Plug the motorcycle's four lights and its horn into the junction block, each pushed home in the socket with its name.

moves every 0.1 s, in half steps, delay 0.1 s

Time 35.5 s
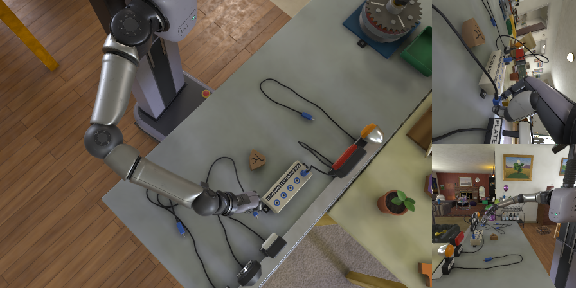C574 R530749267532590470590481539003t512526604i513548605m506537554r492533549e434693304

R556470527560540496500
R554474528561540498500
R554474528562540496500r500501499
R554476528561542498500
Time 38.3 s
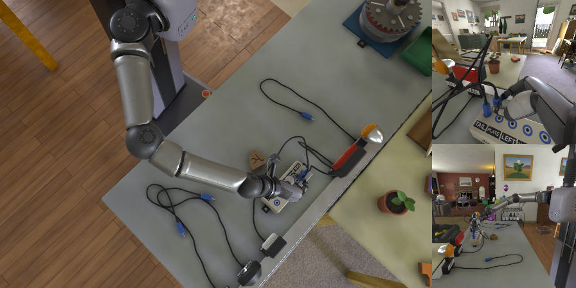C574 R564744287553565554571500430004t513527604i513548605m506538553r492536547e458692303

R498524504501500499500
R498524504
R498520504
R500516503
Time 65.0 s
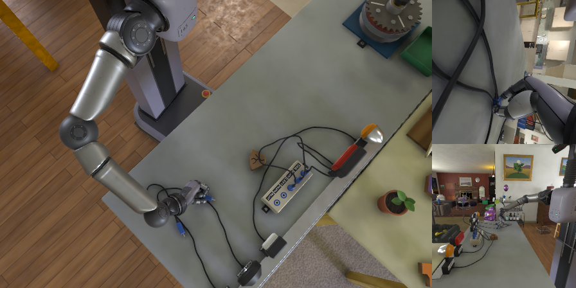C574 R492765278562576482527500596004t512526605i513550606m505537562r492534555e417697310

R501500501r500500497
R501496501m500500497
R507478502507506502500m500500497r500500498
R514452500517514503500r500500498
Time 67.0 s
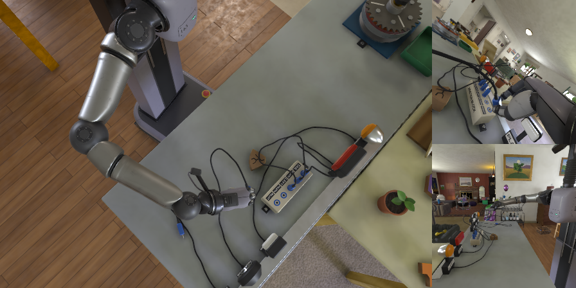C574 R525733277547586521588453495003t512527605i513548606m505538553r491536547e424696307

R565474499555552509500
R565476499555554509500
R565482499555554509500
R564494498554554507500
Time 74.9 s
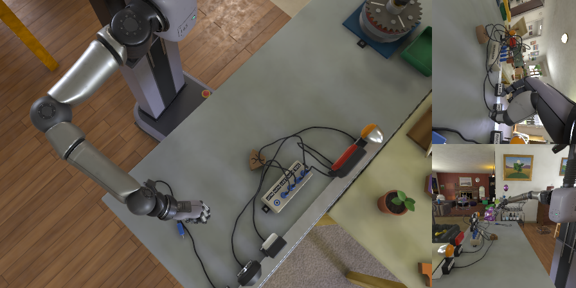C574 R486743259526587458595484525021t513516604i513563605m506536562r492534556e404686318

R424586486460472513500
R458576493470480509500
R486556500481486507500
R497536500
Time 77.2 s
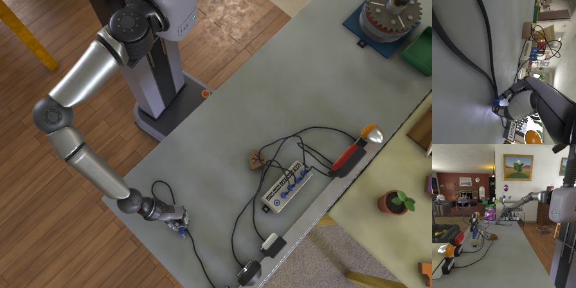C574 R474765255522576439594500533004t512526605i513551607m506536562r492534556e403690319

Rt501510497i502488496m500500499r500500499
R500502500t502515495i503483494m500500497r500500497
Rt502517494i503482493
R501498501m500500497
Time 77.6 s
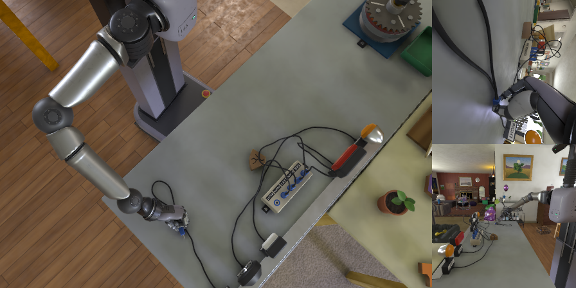C574 R474765255522576439594500533003t512528605i513549606m506536561r492534554e403690319

R507478502506504497500m500500497r500500498
R514450503513510496500r500500498
R530410505524518491500m500500497r500500498
R542380510534524487500
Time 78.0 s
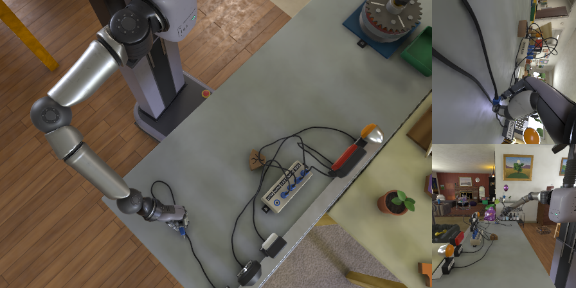C574 R475759255521580443596496529002t512528604i513549606m506536557r492534551e401688319

R559370510544532483500m500500497r500500498
R573382513552538479500
R584410514556542478500
R594438515560542476500m500501498r500501498
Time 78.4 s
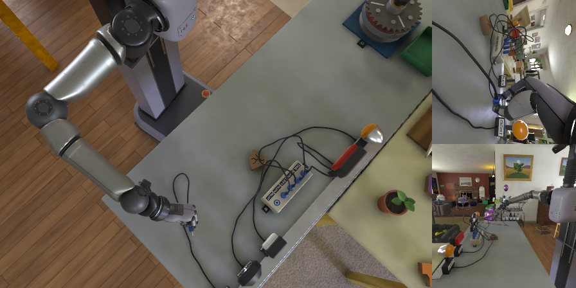C574 R484742257520589459598482510002t512528604i513549606m506537555r492534549e401685320

R599458517560542476500
R600468518560542476500
R601472520559544475500
R600474521559544475500t502516495r500501499
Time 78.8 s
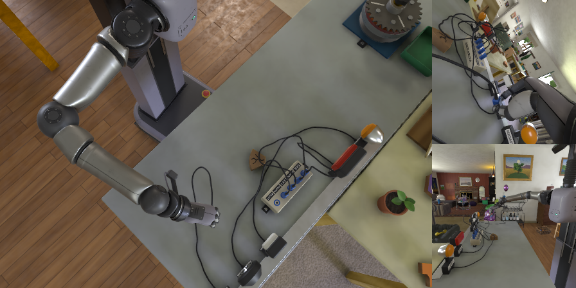C574 R502735261527596488592471475003t512528604i513549606m506538553r492535548e410687313

R598474520559544475500
R598474520559542475500
R598476520560542476500e554524476
R597478521560542476500e559526478
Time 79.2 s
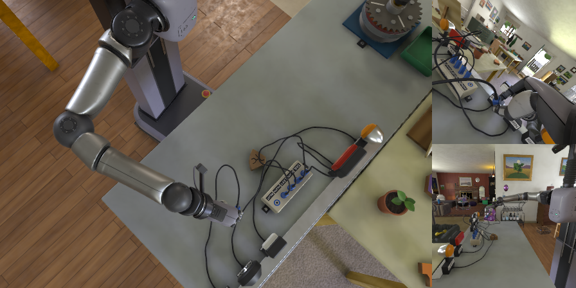C574 R517731264538592509581472448003t512527605i513548606m506538553r492536547e416689310

R597482521560544476500
R597494521559544475500
R594528521556542478500
R589562521552538479500
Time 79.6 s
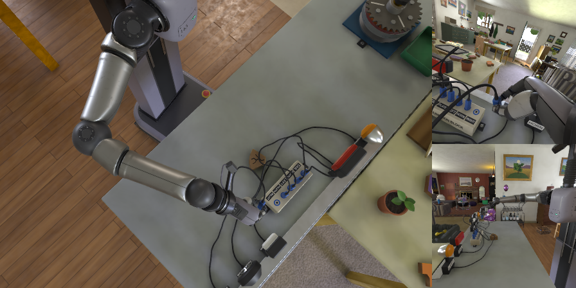C574 R533729268554579527562484423003t512527605i513548606m506538553r492536547e426693306

R572580518540530484500
R552576514529520487500
R532556511517512492500
R517534509510508496500
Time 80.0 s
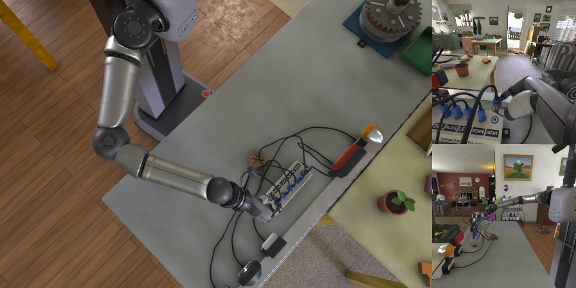C574 R546741270567566535547499412003t512527605i513548606m506538553r492536547e437700304

R507516504
hold
hold
hold
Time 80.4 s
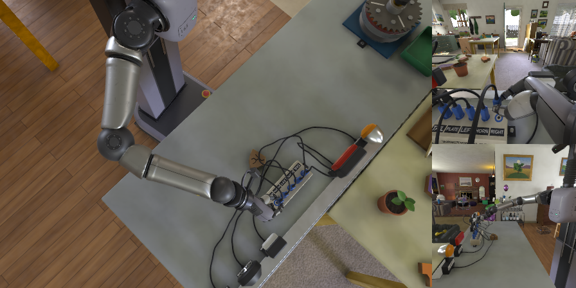C574 R547744271568565535546500411003t512527605i513548606m506538553r492536547e438700304

hold
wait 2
R500508503
R500516503
R500524503
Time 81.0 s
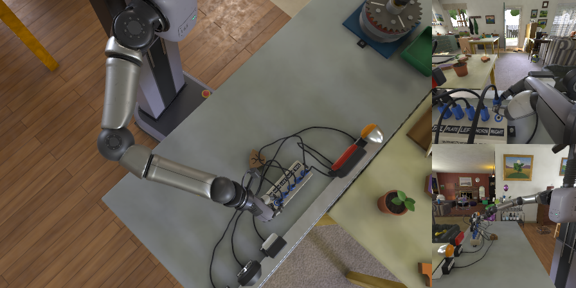C574 R547744271567565535545500411003t512527605i513548606m506538553r492536547e439701304

R500522503
R500520503
R501518504499500499500e503514503
R501516504
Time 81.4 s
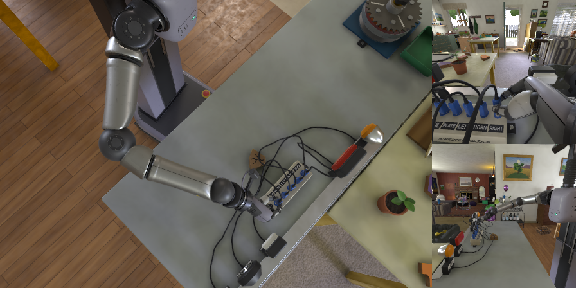C574 R546748271568565535545500411003t512527605i513548606m506538553r492536547e439702305

R501512504
R500508503497500500500
hold
hold
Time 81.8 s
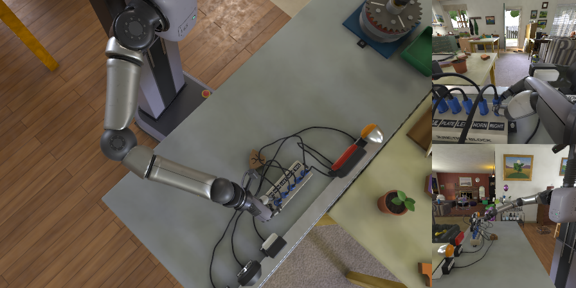C574 R547750271568565534545499411003t513527605i513548606m506538553r492536547e439703305

hold
hold
R500510503500500500500t502523491i504477490
R498516504499500499500t503527489i505474487
R498524504497500500500t503527488
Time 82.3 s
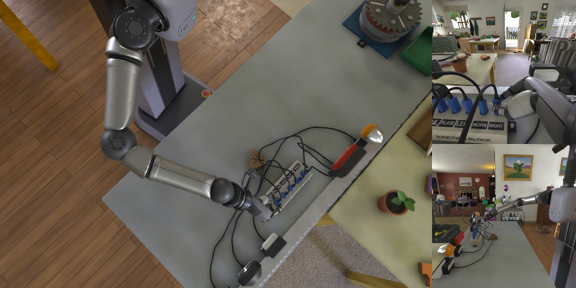C574 R547750271568565534546498411003t513527605i514548606m506538553r492536547e439703305

R498532504497500500500i505474486
R500534503
R501536504
hold
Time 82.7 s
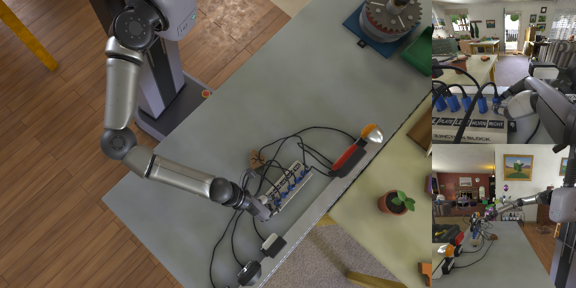C574 R546751271570564532545495411002t515528605i514548606m506538553r492536547e439704305

hold
hold
hold
hold
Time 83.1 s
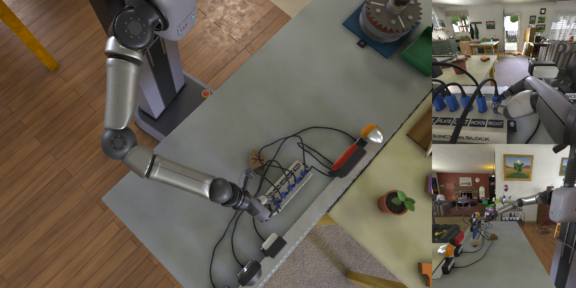C574 R546752271571563532545495411002t517529604i514549606m506538553r492536547e440705305

R501532507t499527487i505469484
R501536507t499528487i506469483
R501540507
R501536507
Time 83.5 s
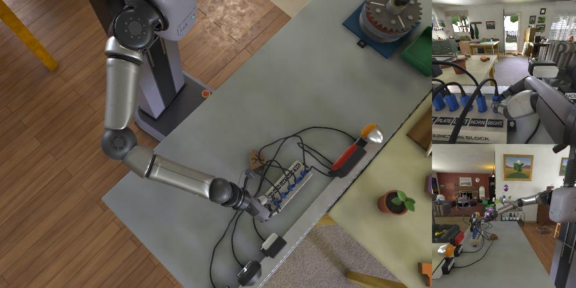C574 R546753271570564532545495411001t517529604i514549606m506538553r492536547e440705305

hold
hold
hold
hold
hold
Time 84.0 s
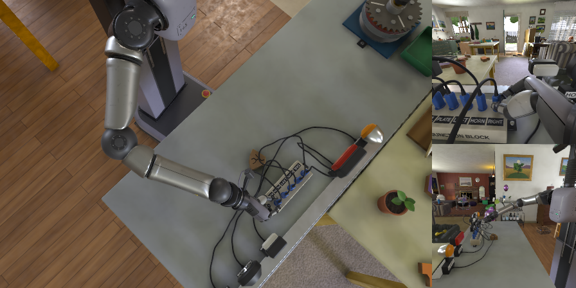C574 R546753271571563532545494411001t518529604i514549606m506538553r492536547e440705305

R501526504
R501516504
R503506503
R501498501
R501494501
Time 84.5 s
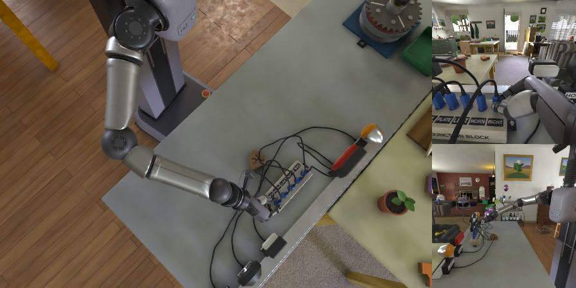C574 R546753271570564532545495411002t517529604i514549606m506538553r492536547e440705305

R501494501
Rt501529486
hold
R500496503
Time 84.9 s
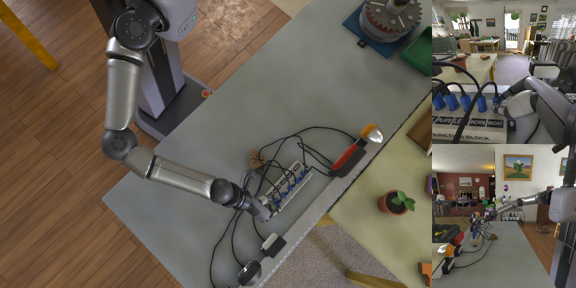C574 R546752271569565533545496411002t515528605i513548606m506538553r492536547e439704305

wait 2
Rt503530486
hold
Rt502523490i504477489
R499498501t500508498i501492498
Rt500499500i500501500
Rt500498500i499502500
R499496501t500497499i500503499
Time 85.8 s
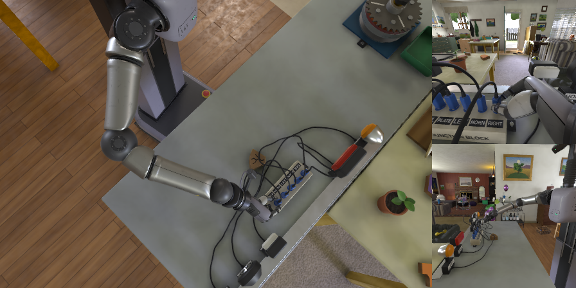C574 R546752271569565533545496411004t515527605i513549606m506538553r492536547e439704305

R492486500t500497499i500504499
R483470497t499492499i500510499m500499504r500499504
R471448492t498494500i499508500
R461428490t498497500m500499507r500499504
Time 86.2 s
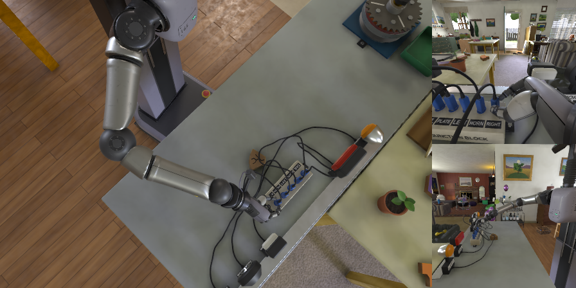C574 R545750270569565533545496411011t515522604i513554605m506537553r492536548e438703305

R452412490r500499505
R451404491m500500505
R455414493m500500502
R463430496i500499500m499500502r500500502
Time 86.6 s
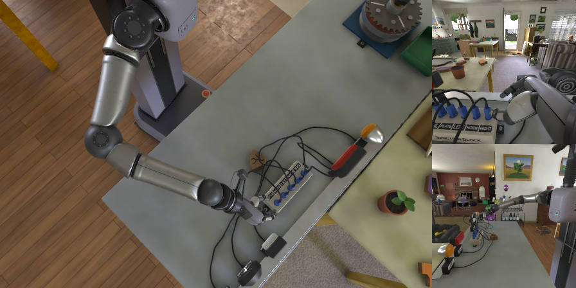C574 R538737268569565532545496411016t513519604i512559605m506536560r492534554e430696305

R476454498
R486472500
R494486503
hold
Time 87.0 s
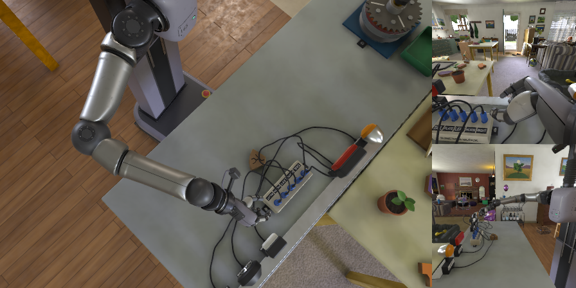C574 R533728267569565533545497411016t513519604i512559606m505536562r492534556e425693306

hold
hold
R517496503496490504500t499503500i500497500e514514498
R534492507490480510500t500506499i501492498r500500499e536518491
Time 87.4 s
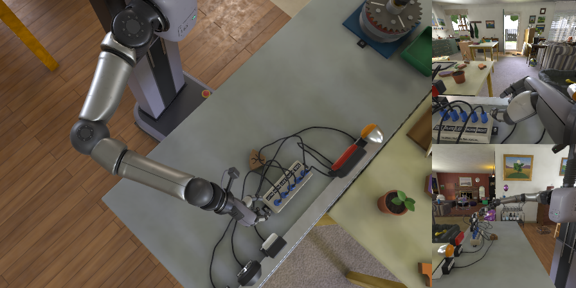C574 R533728267569565533546497411015t513519604i512559606m505536562r492534556e425693306

R563488512485466517500t500502500i500498500r499500500e568520485
R584484517480454522500t501507499i501492498m500501500r500500499
R604484526475442526500t501515496i502485495m500500498r500500498
R615488540472436529500t500502500i500497500m500501500r501500500
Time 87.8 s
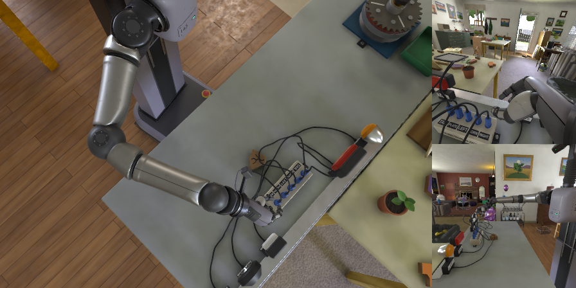C574 R544726269552576540566494425002t513528603i514549603m505536562r492534555e440696303

R620504566471434527500t499495501i499507502r500500501
R618522587471438527500
R601544592475448523500m500500501e622508525
R577558584480458519500
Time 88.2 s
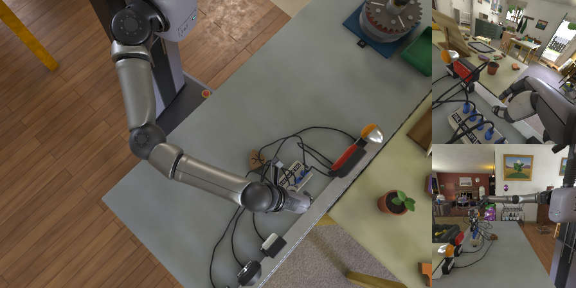C574 R561728279527587541587497451009t512524604i513554605m505537562r492534555e459696304

R538564558487474512500
R509562533
R488556514
R484548507
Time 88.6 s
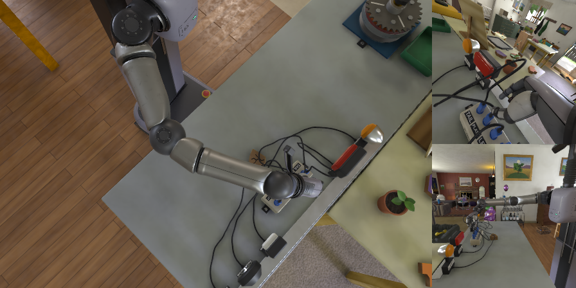C574 R567739288515591538593500464011t512523604i513555605m505537563r492534555e470698307

R484538504500500500500
R490524504
R494514503
hold
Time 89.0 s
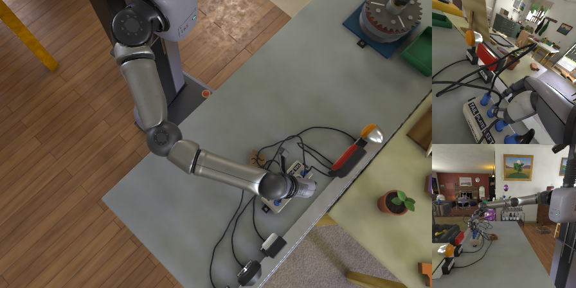C574 R565745288515591538593500465011t513523604i513555605m505537563r492534555e468701307

hold
Rt500499501
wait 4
R500500503t499507499i500495500
hold
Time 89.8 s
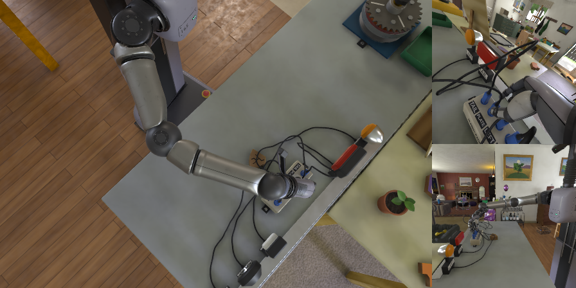C574 R565745288515591538593500464012t513522605i513555605m505537563r492534555e468701307

R500502503t499507500i500495500
Rt500505500i501494500
Rt500504500i501495500
R500502503t500506500i501494500
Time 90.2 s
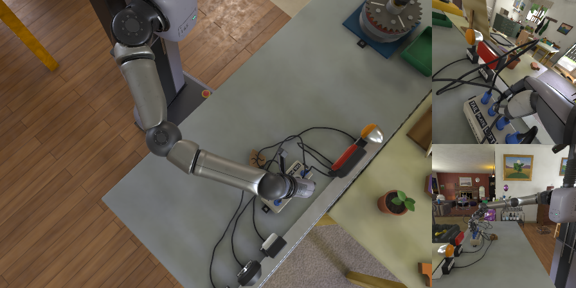C574 R565746288515591538593500464001t513529605i513549606m505537562r492534555e468701307

R500506503t499505500i500494500
R500512503t499504499
R499518501t500511496i502488496m500500498r500500499
R497526503t500517494i503483494m500500497r500500497
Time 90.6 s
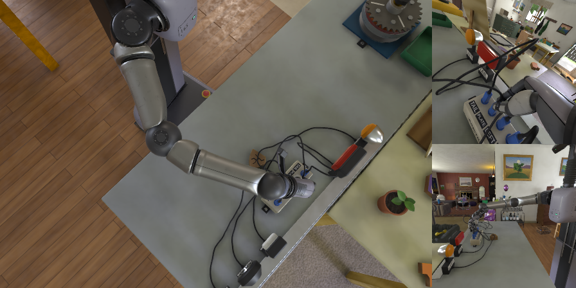C574 R565746288515591538593499464000t514530606i514546606m505537562r492534555e468702307

R497532503t500520493i503483493
R497536503t500520493m500500497
R500540503r500500498
R501544504m500500497r500500498
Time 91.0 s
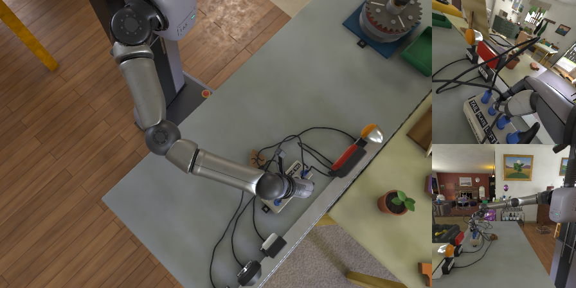C574 R564747288517591538593498464000t515531605i514545606m505537558r492534552e468702307

R501544504
Rm500500497r500500498
hold
hold
R501526504m500500498r500501498e500514503
